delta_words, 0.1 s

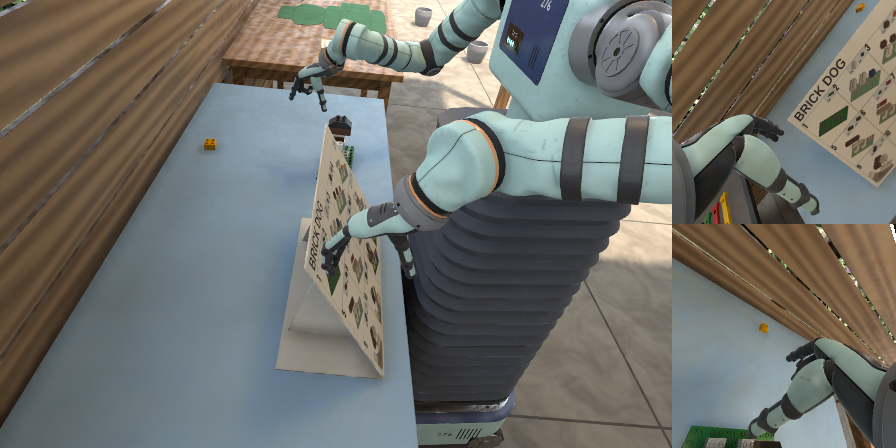R -30 505 1068, 0 100 -1, -86 0 51, 61, tips 13 -11 103, 13 89 104, 5 37 62. L 79 402 393, 11 99 -2, 98 -11 -17, 81, tips 12 11 103, 18 -89 104, 3 -90 105. Base. Camera 1448, 6 65 76, 100 -9 0

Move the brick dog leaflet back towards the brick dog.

R right 0 close 1t500500500i500500500m500500500 L right 13 down 10 near 45 tipaway 1 tipleft 4t500500500i500500500m500500500 B500500500
